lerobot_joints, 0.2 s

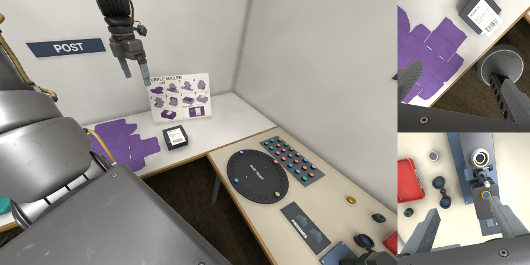R joints 138 56 -128 126 -78 22 -87, 409 -388 1096, 0 0 -100, -87 49 0, 70. L joints -3 142 2 102 -73 50 112, 371 529 1269, 0 0 -100, 0 -100 0, 110. Torso joints 764. Base. Head 37 44. Camera 115 50 1464, 58 43 -69, 60 -80 0
{"right_j1.pos": 137.7, "right_j2.pos": 55.8, "right_j3.pos": -128.1, "right_j4.pos": 126.1, "right_j5.pos": -77.8, "right_j6.pos": 21.9, "right_j7.pos": -86.9, "right_grip.pos": 63, "left_j1.pos": -3.0, "left_j2.pos": 142.2, "left_j3.pos": 2.3, "left_j4.pos": 101.8, "left_j5.pos": -73.0, "left_j6.pos": 50.0, "left_j7.pos": 112.3, "left_grip.pos": 100, "t1.pos": 764.2, "forward.pos": 0.0, "left.pos": 0.0, "turn_left.pos": 0.0, "pan.pos": 37.1, "tilt.pos": 43.8}

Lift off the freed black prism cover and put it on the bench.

{"right_j1.pos": 135.1, "right_j2.pos": 52.4, "right_j3.pos": -125.7, "right_j4.pos": 131.3, "right_j5.pos": -73.9, "right_j6.pos": 21.0, "right_j7.pos": -77.5, "right_grip.pos": 63, "left_j1.pos": -3.1, "left_j2.pos": 142.3, "left_j3.pos": 2.4, "left_j4.pos": 101.7, "left_j5.pos": -73.0, "left_j6.pos": 50.2, "left_j7.pos": 112.3, "left_grip.pos": 100, "t1.pos": 763.3, "forward.pos": 0.0, "left.pos": 0.0, "turn_left.pos": 0.0, "pan.pos": 37.1, "tilt.pos": 43.8}
